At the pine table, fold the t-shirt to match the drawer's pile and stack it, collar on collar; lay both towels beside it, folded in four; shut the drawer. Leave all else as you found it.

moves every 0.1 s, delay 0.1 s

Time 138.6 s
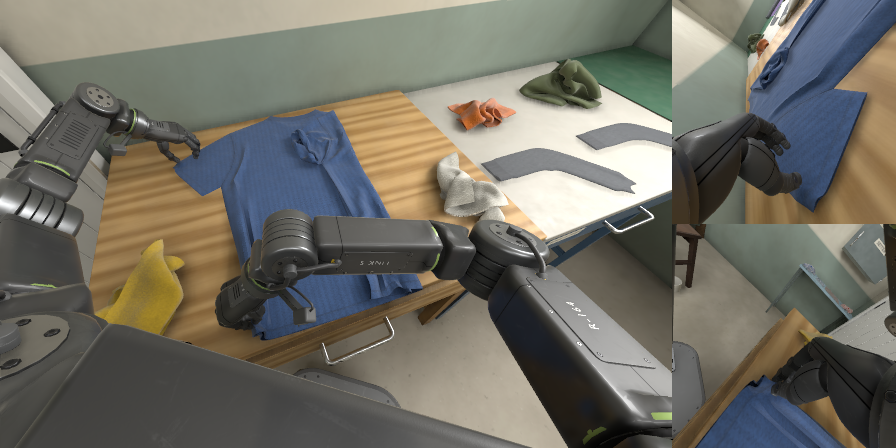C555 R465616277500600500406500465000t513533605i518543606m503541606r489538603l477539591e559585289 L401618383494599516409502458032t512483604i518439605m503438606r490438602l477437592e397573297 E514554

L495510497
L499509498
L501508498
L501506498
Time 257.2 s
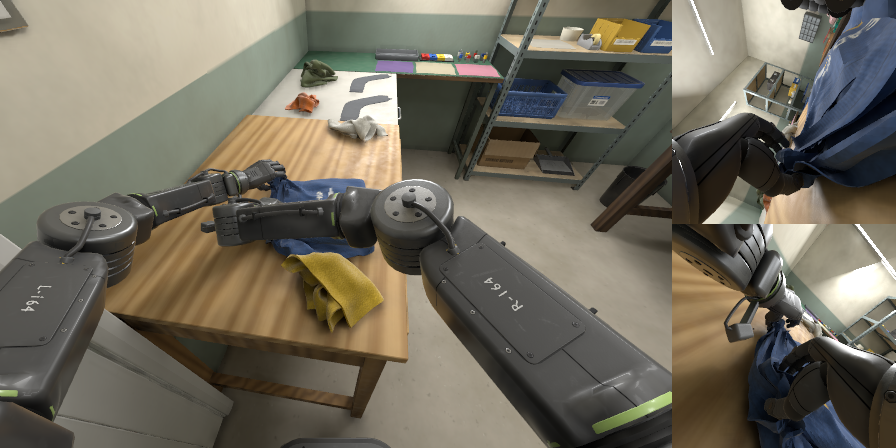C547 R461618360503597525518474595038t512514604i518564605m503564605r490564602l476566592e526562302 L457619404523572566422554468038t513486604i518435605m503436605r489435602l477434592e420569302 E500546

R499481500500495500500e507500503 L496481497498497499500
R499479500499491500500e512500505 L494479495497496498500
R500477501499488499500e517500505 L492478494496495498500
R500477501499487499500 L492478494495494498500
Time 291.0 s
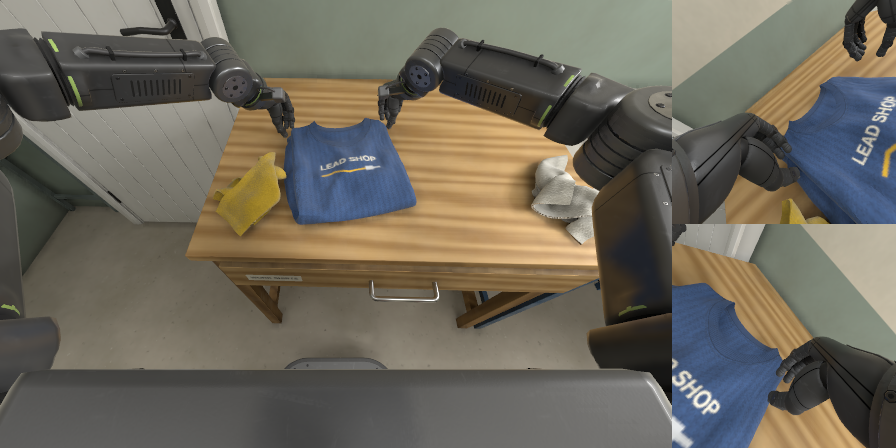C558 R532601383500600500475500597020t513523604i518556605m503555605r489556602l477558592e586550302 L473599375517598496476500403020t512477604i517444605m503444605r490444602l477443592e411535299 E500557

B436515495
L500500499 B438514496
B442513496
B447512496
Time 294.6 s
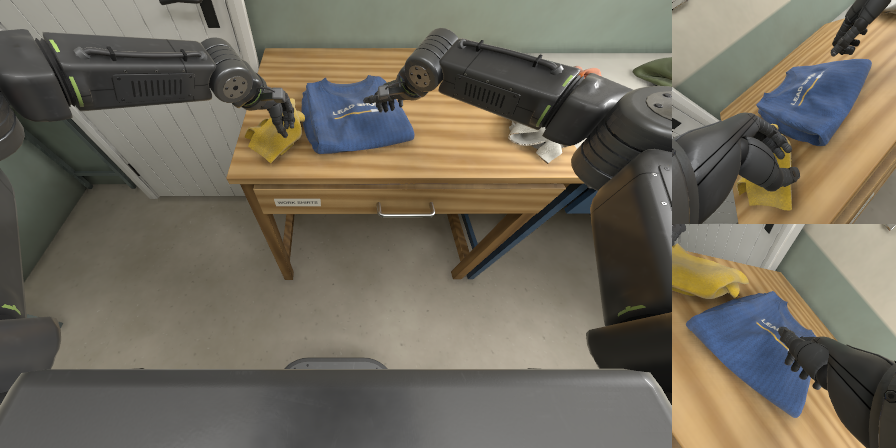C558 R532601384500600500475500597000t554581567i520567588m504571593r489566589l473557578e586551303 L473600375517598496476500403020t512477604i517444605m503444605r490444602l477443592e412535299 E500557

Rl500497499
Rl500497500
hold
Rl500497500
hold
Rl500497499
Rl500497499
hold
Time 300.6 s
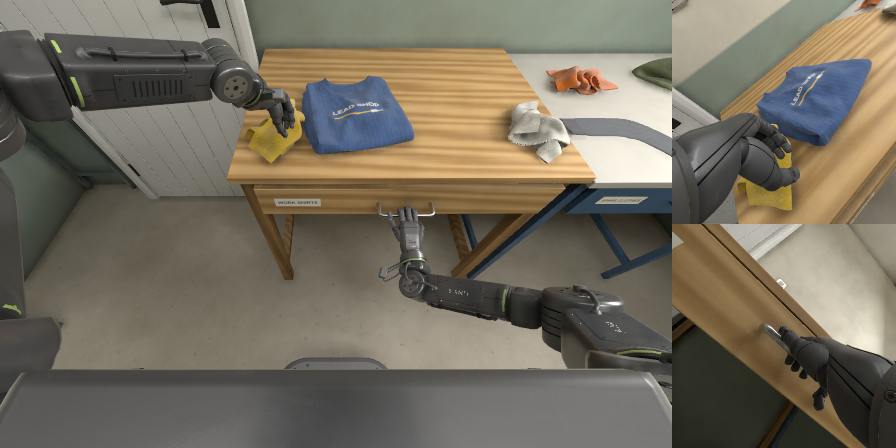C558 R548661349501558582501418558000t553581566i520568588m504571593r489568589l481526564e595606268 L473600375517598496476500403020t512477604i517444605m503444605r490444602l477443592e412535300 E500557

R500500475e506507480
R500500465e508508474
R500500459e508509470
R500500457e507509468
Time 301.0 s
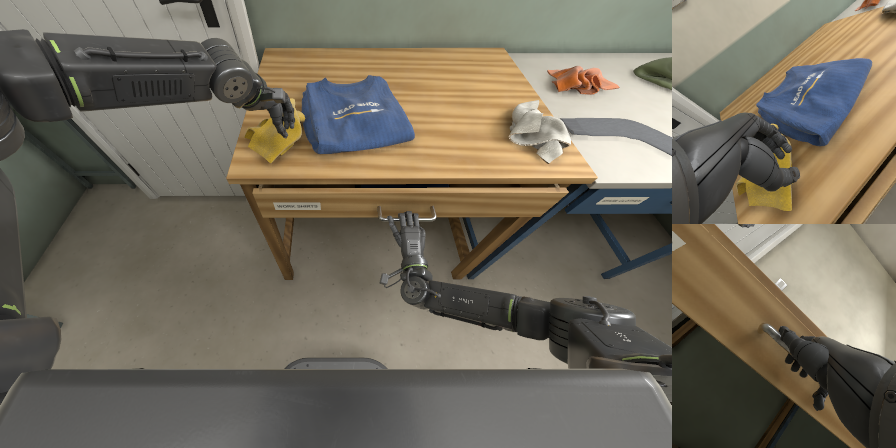C558 R548661343500559581501419559000t553582566i520570589m504571593r489570590l481526564e597607262 L473600375517598496476500403020t512477604i517444605m503444605r490444602l477443592e412535299 E500557

R499500456e506508468
R499500456e505507467
R499500456e504507467
R499500456e503506466
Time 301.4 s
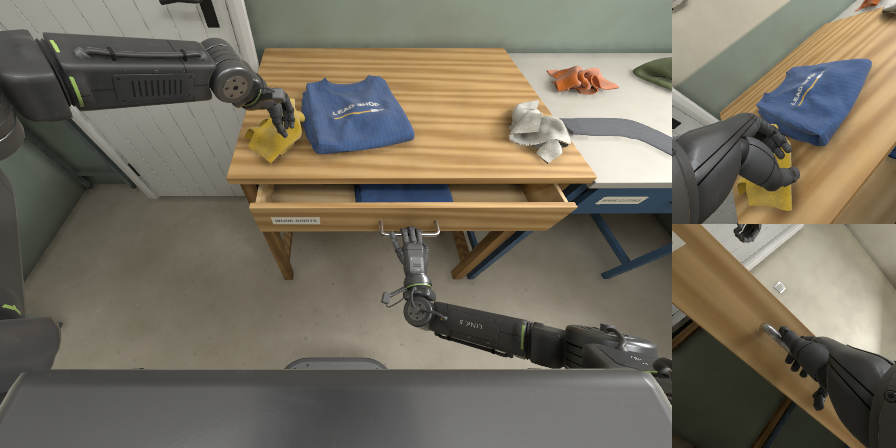C558 R548661331500559581501419559000t553582566i520570589m504571593r489570590l481526564e600609252 L473600375517598496476500403020t512477604i517444605m503444605r490444602l477443592e412535299 E500557

R499500456e503505466
R500500456e502504466
R500500456e501504466
R499500456e500503466
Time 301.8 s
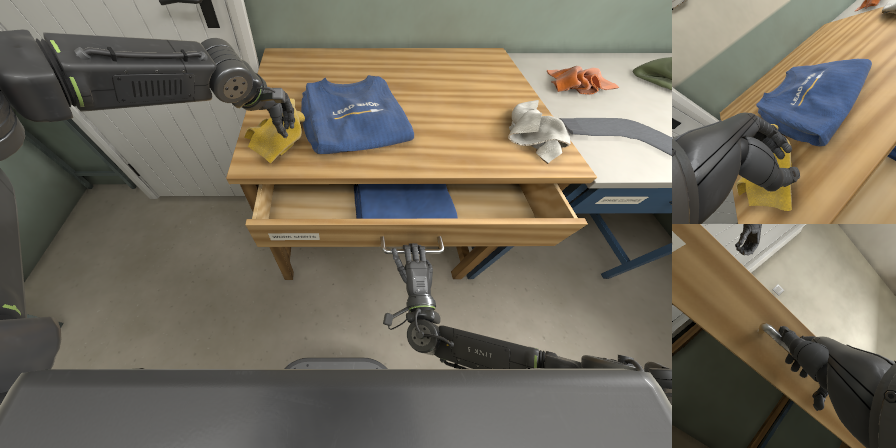C558 R547661319500559581501419559000t553581566i519570589m504571593r489570590l481526564e602610241 L473600375517598496476500403020t512477604i517444605m503444605r490444602l477443592e412535299 E500557

R499500456e499502466
R499500456e498501466
R499500456e497500466
R499500459e497499467
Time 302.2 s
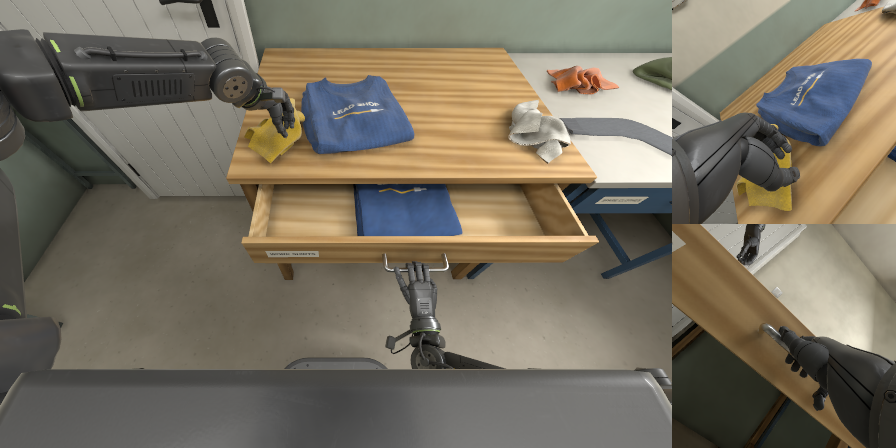C558 R547661306500559581501419559000t553581566i519570589m504571593r489570590l481526564e603610231 L473600375517598496476500403020t512477604i517444605m503444605r490444602l477443592e412535299 E500557

R499500469
R499500480
hold
hold
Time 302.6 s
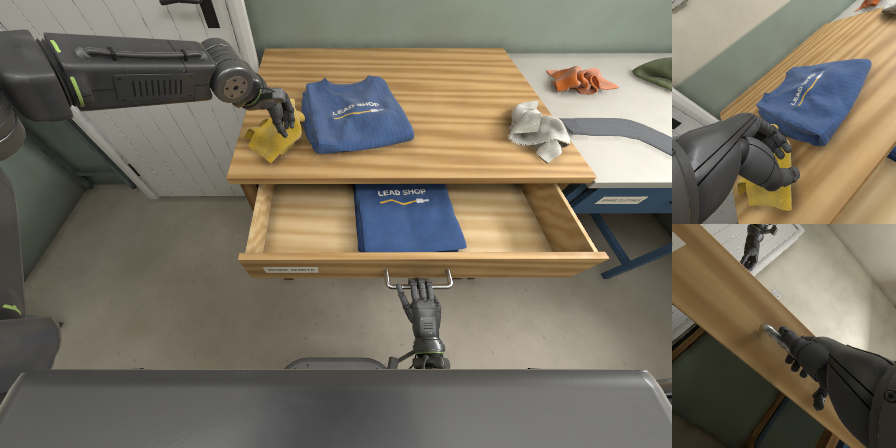C558 R547661297500559581501419559000t553581566i519570589m504571593r489570590l481526564e602610223 L473600375517598496476500403020t512477604i517444605m503444605r490444602l477443592e412535300 E500557

hold
hold
B496500500
B485500500
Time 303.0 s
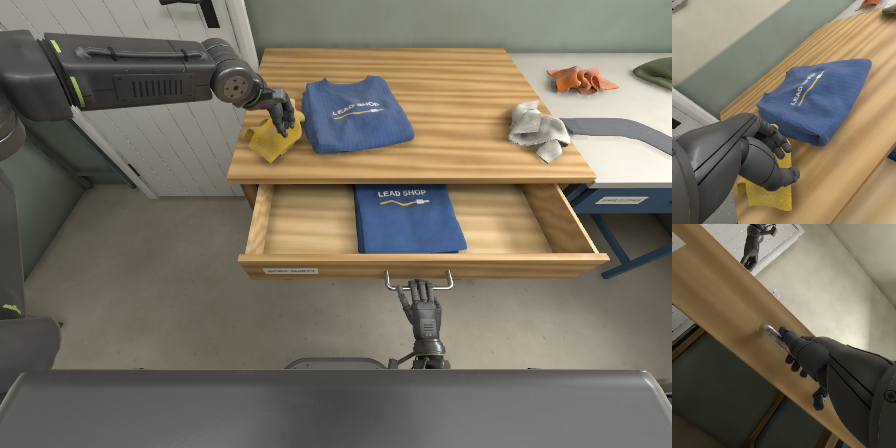C558 R547661296500559581501419559000t553581566i519570589m504571593r489570590l481526564e602609223 L473600375517598496476500403020t512477604i517444605m503444605r490444602l477443592e412535300 E500557

B469500500
B456500500
B448500500
B447500500
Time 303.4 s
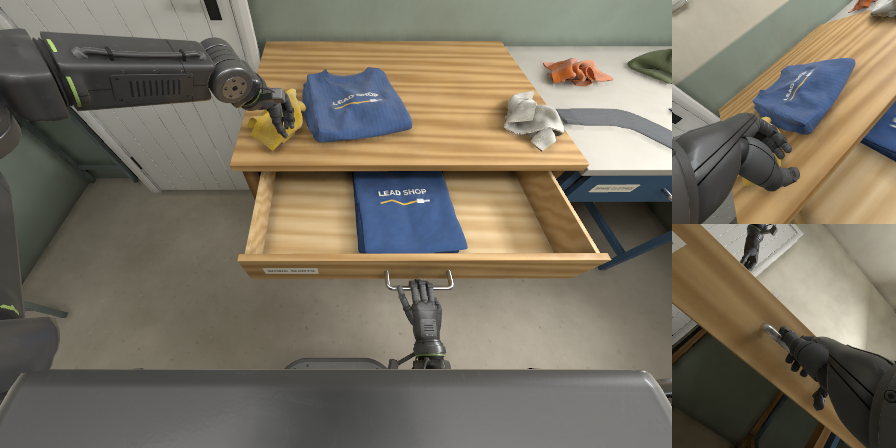C558 R547661296500559581501419559000t553582566i519571589m504571593r489571590l481526564e603609224 L473599374517598496476500403020t512477604i517444605m503444605r490444602l477443592e411534301 E500557

B452500500
B462500500
B477500500
Ri500498500r500498500 B492500500
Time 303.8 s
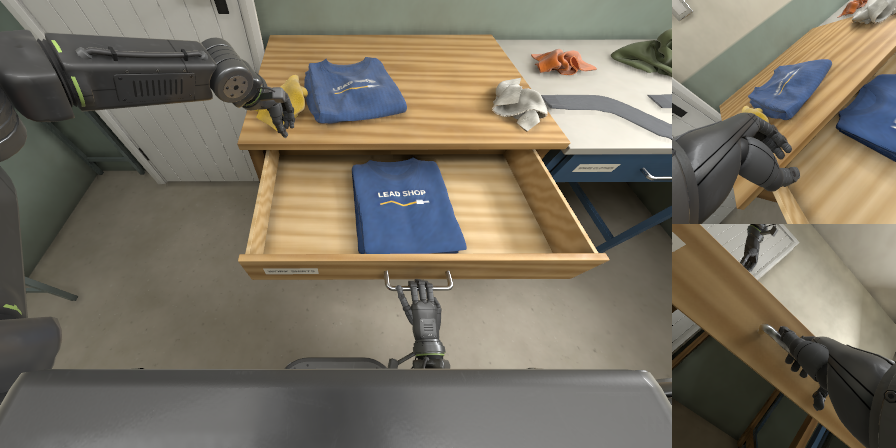C558 R547661297500559581501419559000t553581566i519570589m504571593r489570590l481526564e602610225 L473599376517598496476500403020t512477604i517444605m503444605r490444602l477443592e412535303 E500557

hold
hold
hold
hold
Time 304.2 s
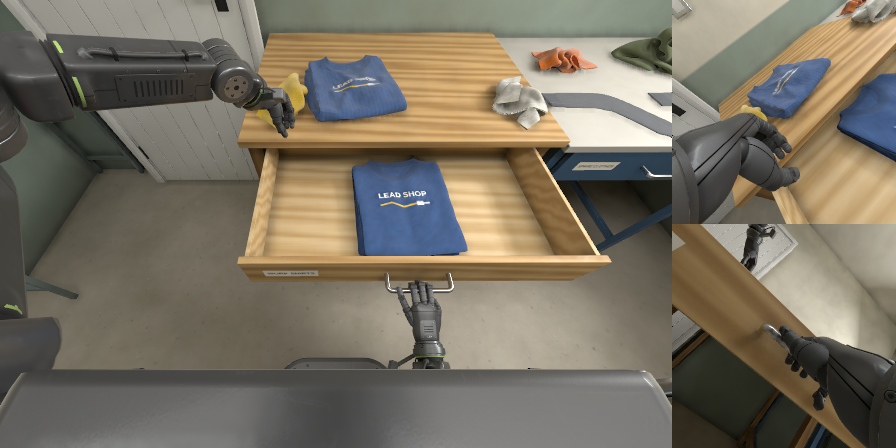C558 R547661296500558581501419558000t553582566i519569589m504571593r489569590l481526564e602610222 L473600375517598496476500403020t512477604i517444605m503444605r490444602l477443592e412535300 E500557

hold
hold
R500500495r500498500
R500500490e498500491
R499500486e497499487
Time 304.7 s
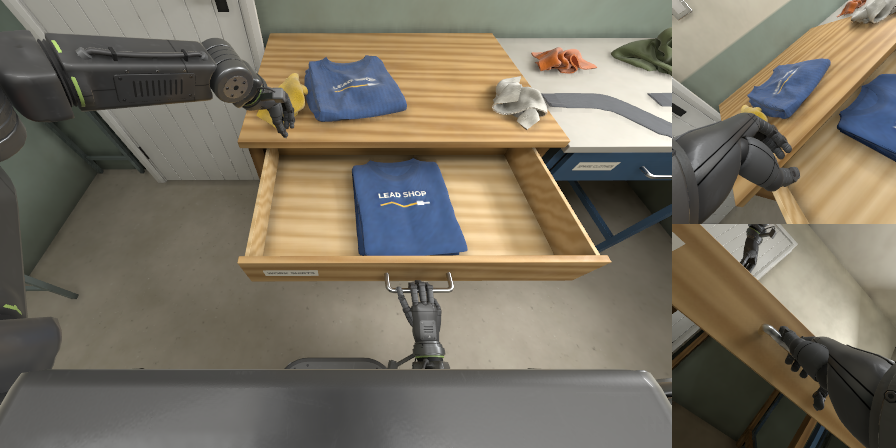C558 R547661296500558582501418558000t553582566i519569589m504571593r489569590l481526564e602610223 L473600375517598496476500403020t512477604i517444605m503444605r490444602l477443592e412535300 E500557

R499500483e497499485
R499500484
hold
hold
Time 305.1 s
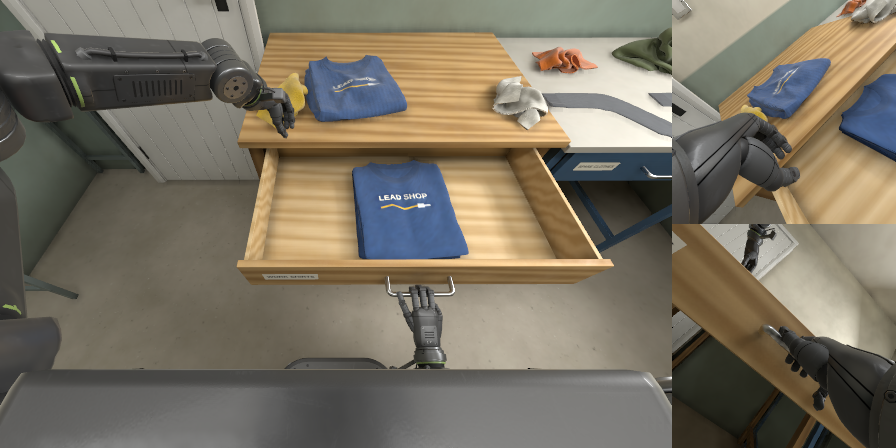C558 R547661292500559581501419559000t553581566i519571589m504571593r488571591l481526564e602609218 L473600375517598496476500403020t512477604i517444605m503444605r490444602l477443592e412535300 E500557

hold
hold
hold
R500500491
R500500487e496500490
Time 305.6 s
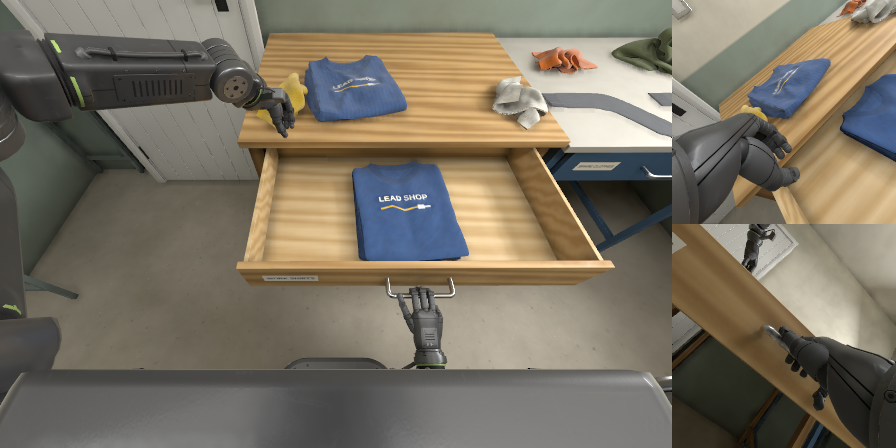C558 R547661292500559581501419559000t553581566i519571589m504571593r488571591l481526564e602609218 L473600375517598496476500403020t512477604i517444605m503444605r490444602l477443592e412535300 E500557

R499500484e495500486
R499500483e495500485
hold
R499500490
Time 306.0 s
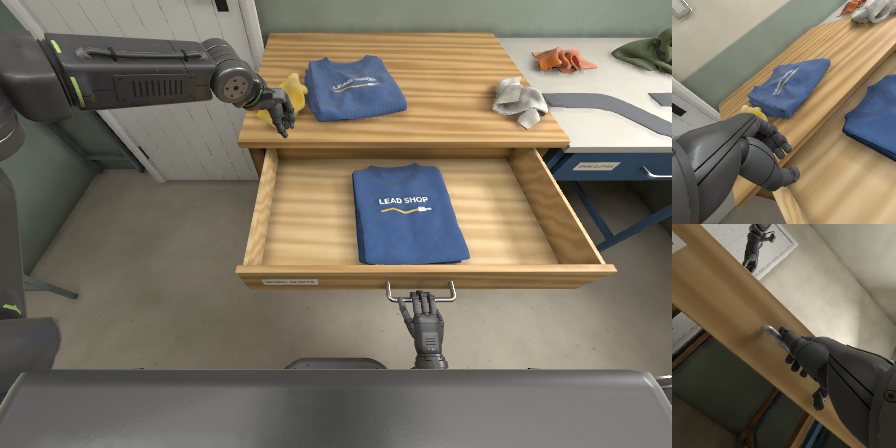C558 R547661289500559581501419559000t553581566i519571589m504571593r488571591l481526564e601609215 L473600375517598496476500403020t512477604i517444605m503444605r490444602l477443592e412535300 E500557

hold
hold
hold
R499500491
R499500487e496500490
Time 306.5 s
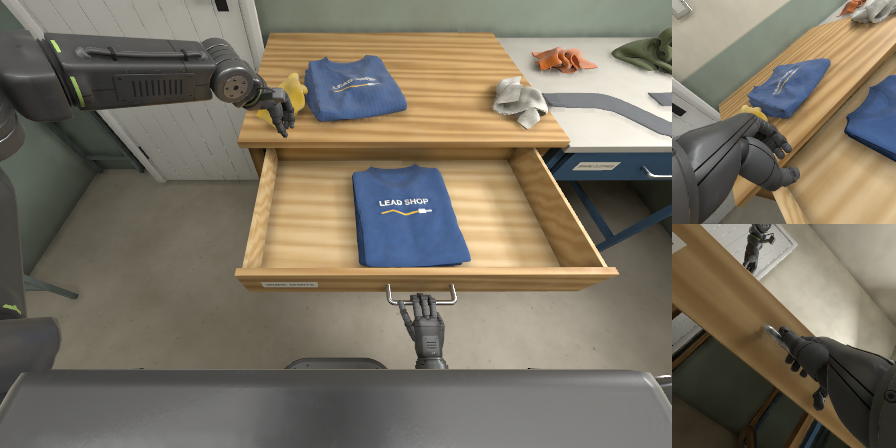C558 R547661288500559581501419559000t553581566i519571589m504571593r488571591l481526564e601608214 L473600375517598496476500403020t512477604i517444605m503444605r490444602l477443592e412535300 E500557

R499500484e495499487
R499500484e494499486
R499500487e495500490
hold
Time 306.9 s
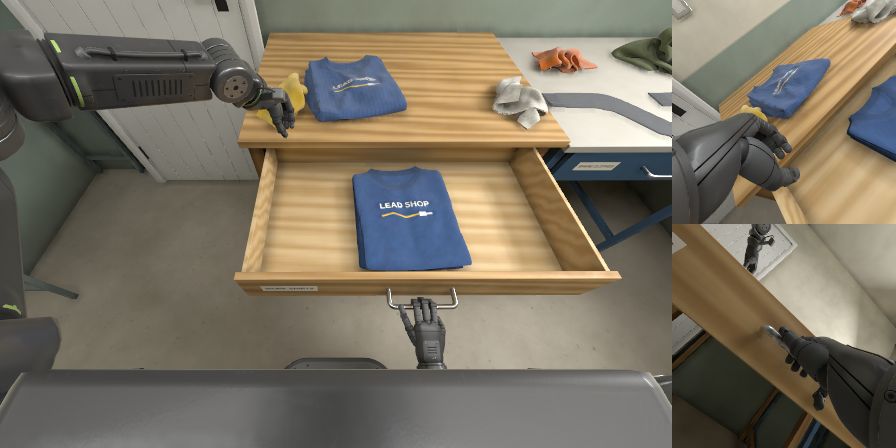C558 R547661285500559581501419559000t553581566i519571589m504571593r488571591l481526564e600608211 L473600375517598496476500403020t512477604i517444605m503444605r490444602l477443592e412535300 E500557

hold
hold
R500500491
R500500487e496500490
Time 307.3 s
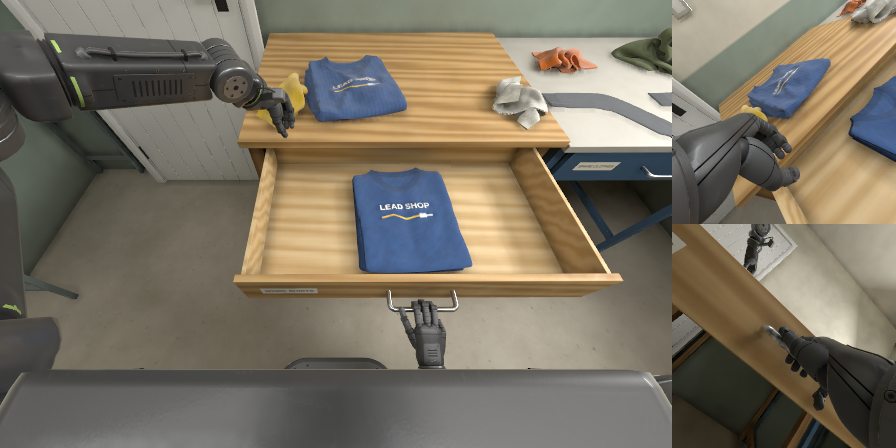C558 R547661284500559581501419559000t553581566i519571589m504571593r488571591l481526564e600608210 L473600375517598496476500403020t512477604i517444605m503444605r490444602l477443592e412535300 E500557

R499500484e494499487
R499500483e494499486
R499500486e495499490
hold
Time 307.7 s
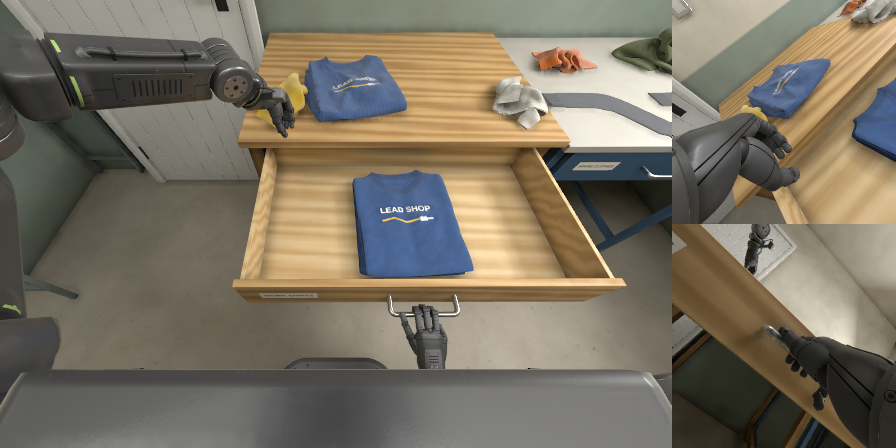C558 R547661281500559581501419559000t553581566i519571589m504571593r488571591l481526564e599607207 L473600375517598496476500403020t512477604i517444605m503444605r490444602l477443592e412535300 E500557

hold
hold
R499500491
R499500487e495499491
R499500484e494498487
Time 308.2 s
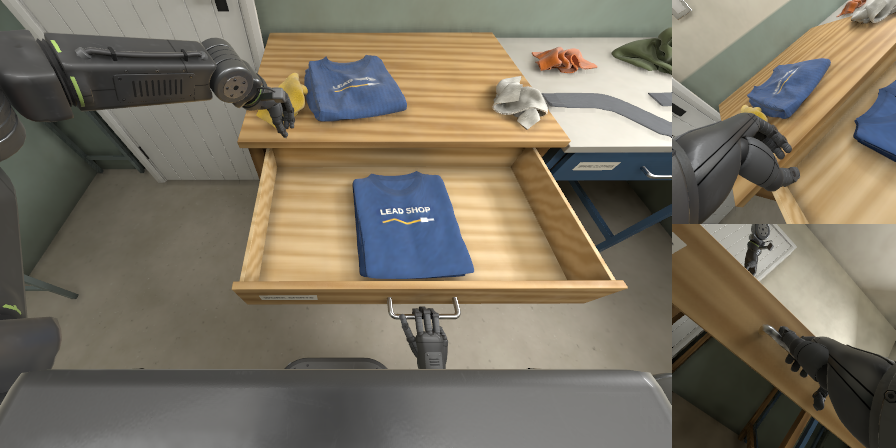C558 R547661280500559581501419559000t553581566i519571589m504571593r488571591l481526564e599607205 L473600375517598496476500403020t512477604i517444605m503444605r490444602l477443592e412535300 E500557

R499500484e493498486
R500500487
hold
R499500490
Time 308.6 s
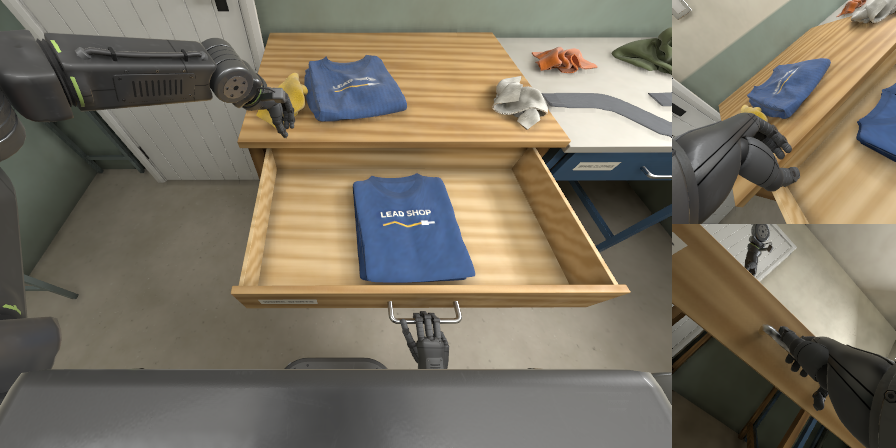C558 R547661277500559581501419559000t553581566i519572590m504571593r488572591l481526564e598606202 L473600375517598496476500403020t512477604i517444605m503444605r490444602l477443592e412535299 E500557

hold
hold
R499499500i500497500r500497500
R499496508
R500486510
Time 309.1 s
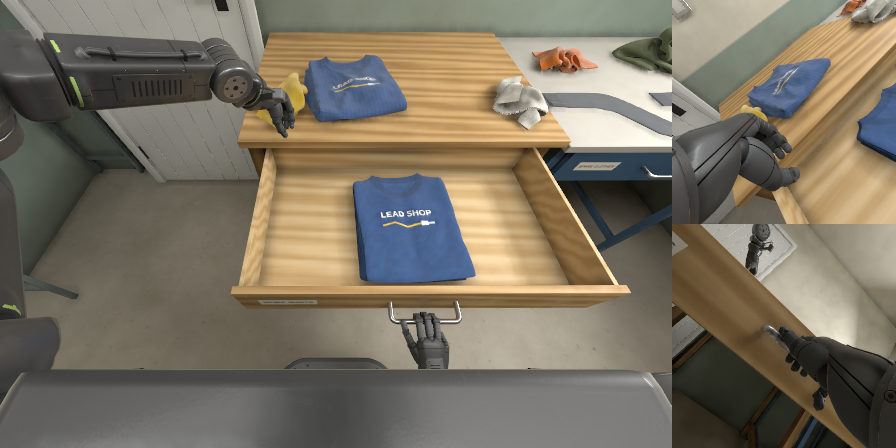C558 R547661277500560580501420560000t553581566i519573590m504571593r488573591l481526564e598605201 L473600375517598496476500403020t512477604i517444605m503444605r490444602l477443592e412535299 E500557

R500475508
R500467505
R501464502
R505459500502500500500
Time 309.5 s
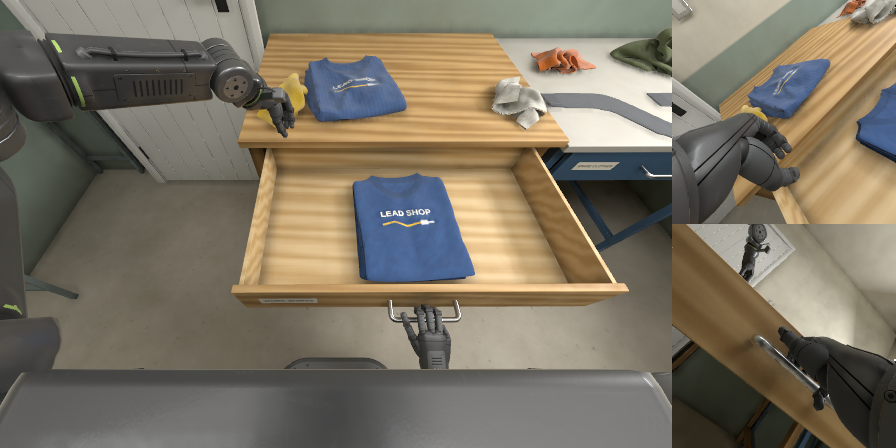C558 R547655281501558581501419558000t554581567i519570590m504571593r488570591l481526564e600604203 L473600376517598496476500403020t512477604i517444605m503444605r490444602l477443592e412535300 E500557

R510453499
R513450499502500500500
R514450501502500500500
R513458508502498500500
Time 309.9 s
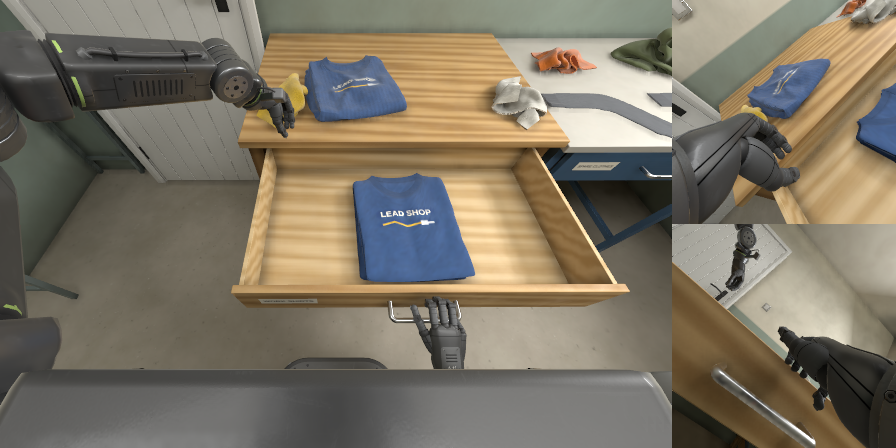C558 R550641281501557582501418557000t554581567i519570590m504571593r488570591l481526564e607596202 L473600375517598496476500403020t512477604i517444605m503444605r490444602l477443592e412535300 E500557

R511466516501495500500
R509473522500493500500
R507477526499493500500
R504481534497494499500
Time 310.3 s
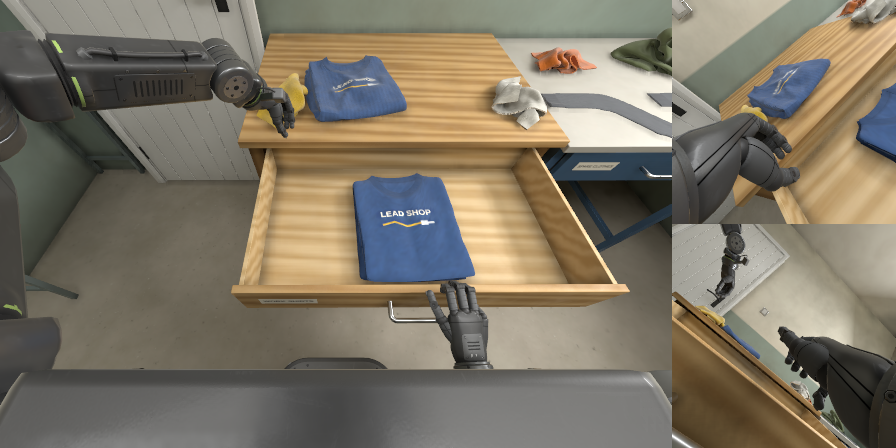C558 R553629285497557582498418557000t554581567i519570590m504571593r488570591l481526564e615588207 L473600376517598496476500403020t512477604i517444605m503444605r490444602l477443592e412535300 E500557

R501484541494495499500
R498486545492496499500
R497487547491496499500
R496487548491496499500
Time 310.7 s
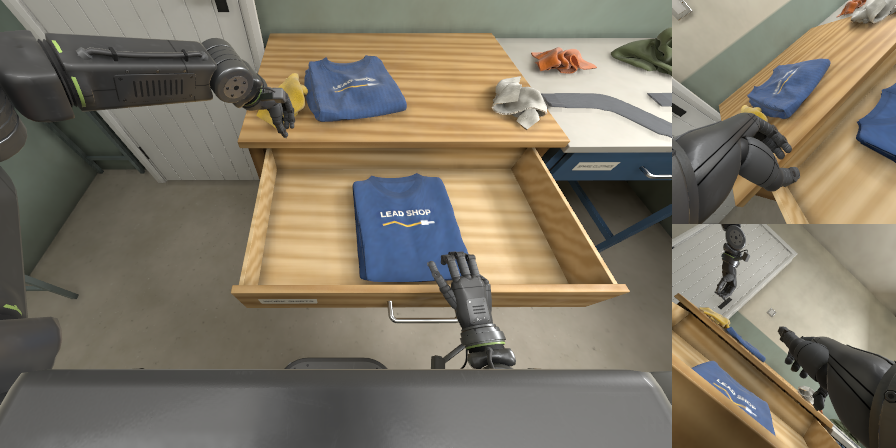C558 R554623298493562578494421562000t554581567i519570590m504571593r488570591l481526564e620585214 L473600375517599496476500403020t512477604i517444605m503444605r490444602l477443592e412535300 E500557

R496487549490496499500
R495487549490496499500
R494487549490496499500
R490486550489496498500
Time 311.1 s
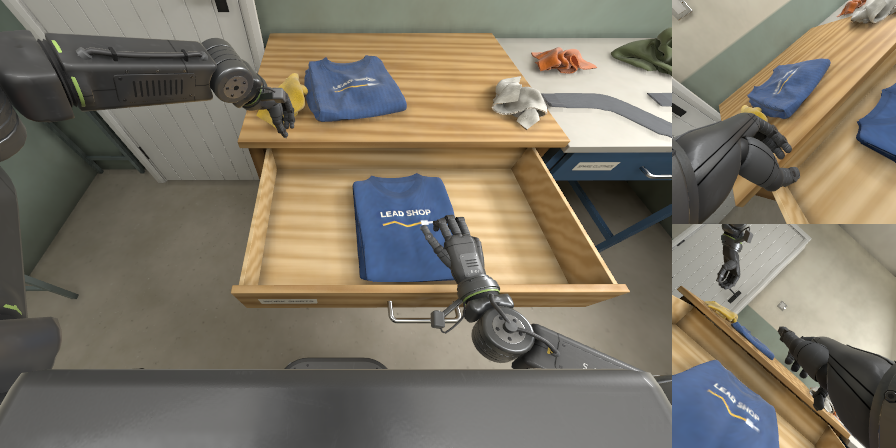C558 R553620314490570570490429570000t554581567i519570590m504571593r488570591l481526564e620588224 L473600375517599496476500403020t512477604i517444605m503444605r490444602l477443592e412535300 E500557

R486486552488495497500
R482485553486495496500
R480484554486494496500e487505566
R478484553485494496500e483501568
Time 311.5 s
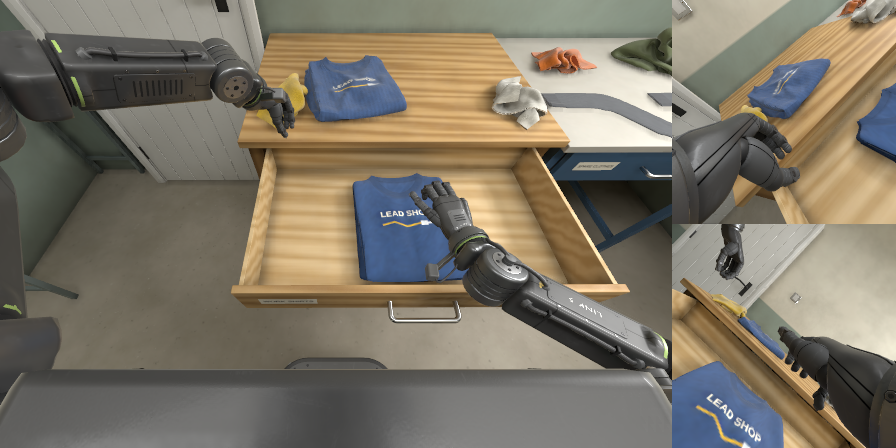C558 R550616331490579560485439578000t554581567i519570590m504571593r488570591l481526564e618592240 L473600375517599496476500403020t512477604i517444605m503444605r490444602l477443592e412535300 E500557

R478484554485494496500
R478485554485494496500
R478484554485494496500
R478484554485495497500
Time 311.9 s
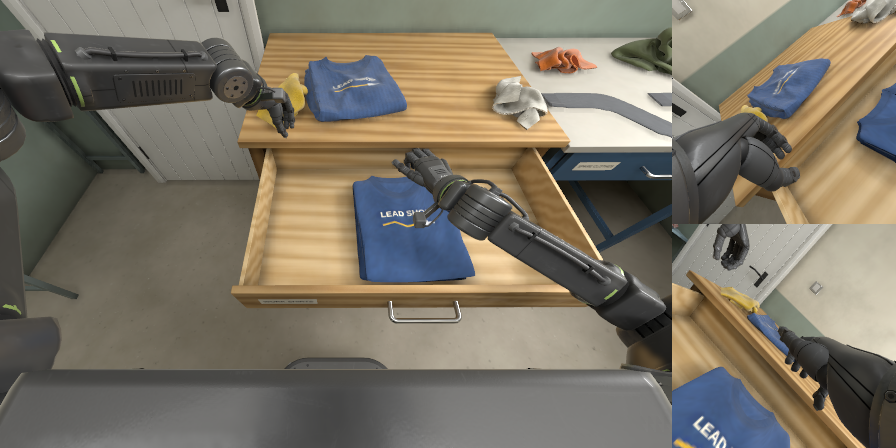C558 R543612348490589545478454586000t554581567i519570590m504571593r488570591l481526564e612593261 L473600375517599496476500403020t512477604i517444605m503444605r490444602l477443592e412535300 E500557

R478484554485495496500
R478485554485495496500
R479485550486495496500
R484489536491496498500
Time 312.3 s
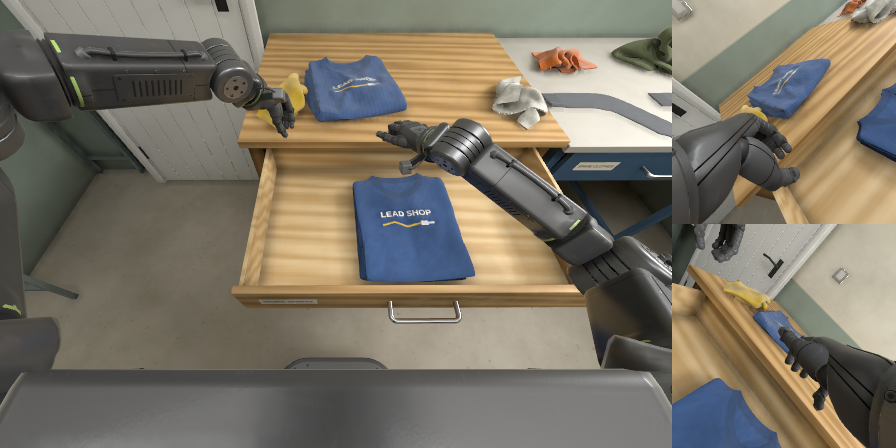C558 R537608366492596528471471591000t554581567i519570590m504571593r488570591l481526564e601589281 L473600375517599496476500403020t512477604i517444605m503444605r490444602l477443592e412535300 E500557

R491493519495498499500
hold
hold
hold
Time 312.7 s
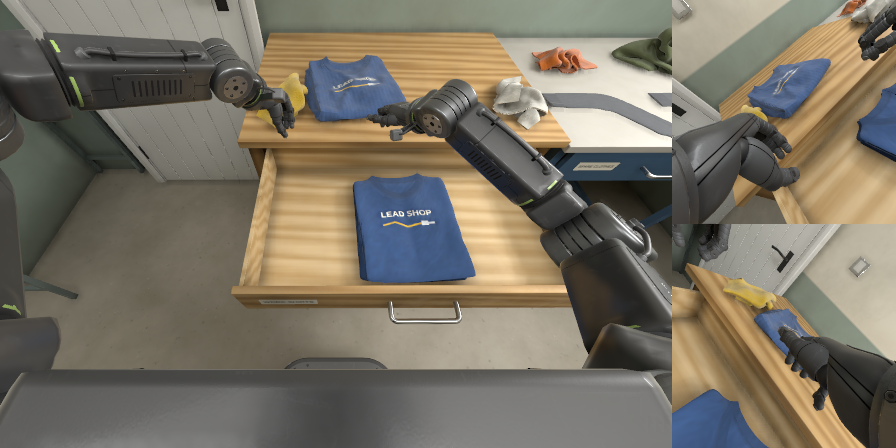C558 R533605374493598519468479592000t554581567i519570590m504571593r488570591l481526564e593585290 L473600375517598496476500403020t512477604i517444605m503444605r490444602l477443592e412535299 E500557

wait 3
R500500499
hold
hold
Rt502498501i500501502
Rt510483511i499505509m500502503r500501501l500501501
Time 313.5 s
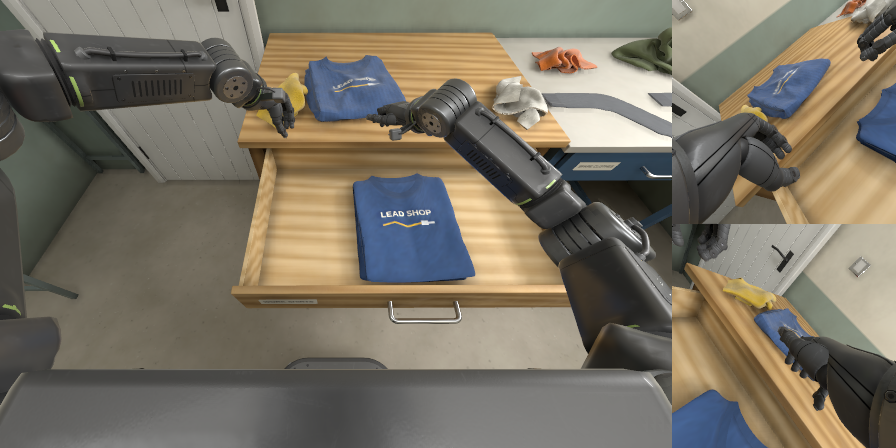C558 R533605375493598519468479592000t554581567i519570590m504571593r488570591l481526564e593585290 L473600375517598496476500403020t512477604i517444605m503444605r490444602l477443592e412535300 E500557

Rt506457527i499512514m500508507r500506506l498504511
Rt484433536i499517511m500513510r501513510l496522525
Rt455426526i499510506m500513508r501517509l495547524
Rt457449512r502510505l498552511
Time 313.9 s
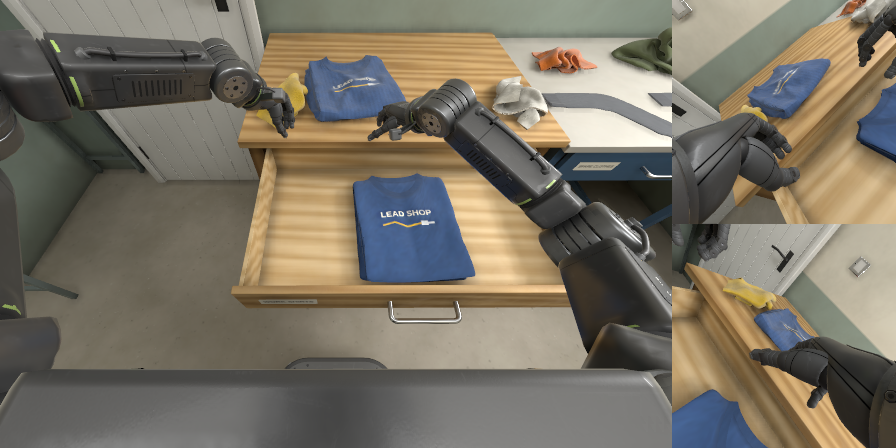C558 R533605375493598519468479592041t555531599i518586604m504581602r488580599l477537584e593585290 L473600375517598496476500403020t512477604i517444605m503444605r490444602l477443592e412535300 E500557

Rt469472500i500501500m500506502l501538498
Rt487488497r500503500l501519494
Rt492494498r500503500l500508496
Rt497497499
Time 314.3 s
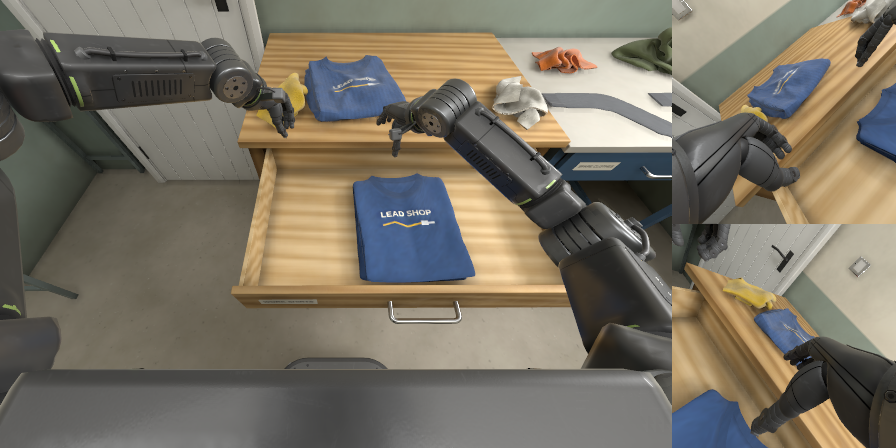C558 R533605375493598519468479592081t515491604i518588605m504589605r490589602l476585587e593585290 L473600375517598496476500403020t512477604i517444605m503444605r490444602l477443592e412535300 E500557

B505498501
B514493502
B525487504
B535482506
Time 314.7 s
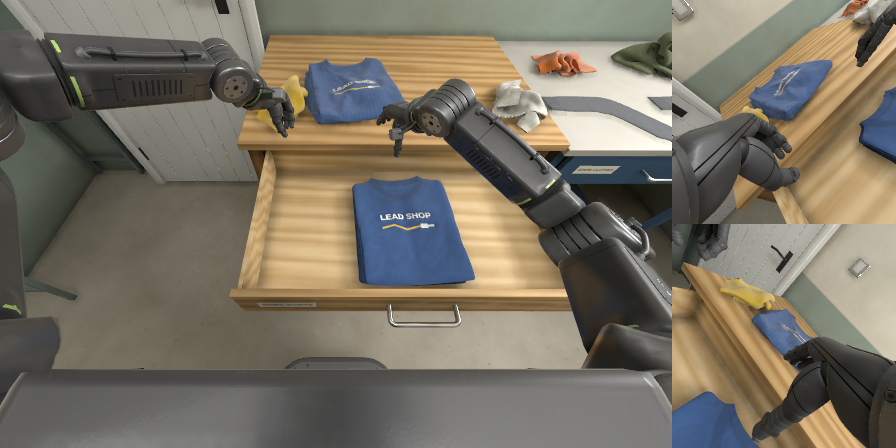C558 R533605375493598520468479592081t513489603i518588605m504590605r490590602l477586587e593585290 L473599376517598496476500403020t512477604i517444605m503444605r490444602l477443592e412535300 E500557

B542478507
B546476507
B547475507
B546476507
